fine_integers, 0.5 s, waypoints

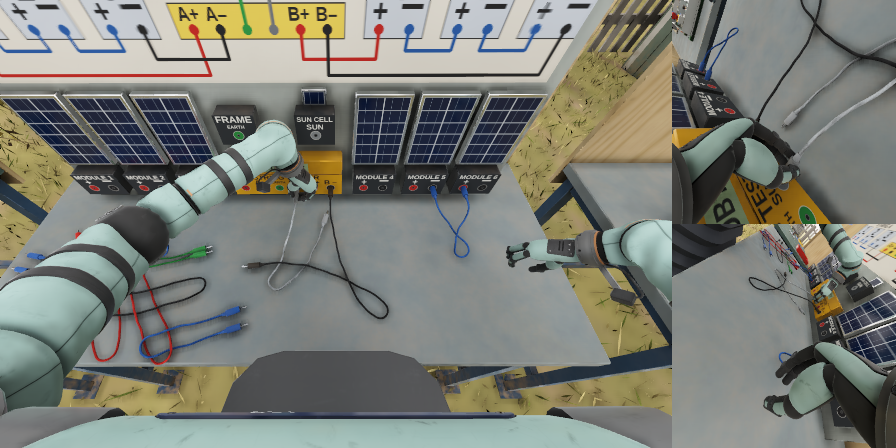R 343 -409 89, 13 -6 -99, 42 91 0, 26, tips 13 20 105, 18 59 105, 4 59 105. L 550 101 81, 26 39 -88, 0 91 41, 8, tips 13 -29 104, 18 -49 106, 4 -49 105. Base. Head 0 54. Camera 73 -2 632, 57 0 -82, 0 -100 0
34315,-40910,8878,6532,29290,-492,2644,1276,1994,10466,1830,5902,10536,370,5894,10531,54975,10069,8122,784,28168,6015,765,1261,-2892,10440,1810,-4942,10563,385,-4892,10491,0,0,0,-11,9442

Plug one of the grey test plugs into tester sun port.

34289,-40909,8891,6532,29300,-504,2647,1261,2022,10391,1827,5908,10534,451,5911,10510,55368,10090,8197,801,28176,6015,0,1430,-4681,9699,1718,-3617,10031,382,-4451,10341,-16,0,1,-17,9437
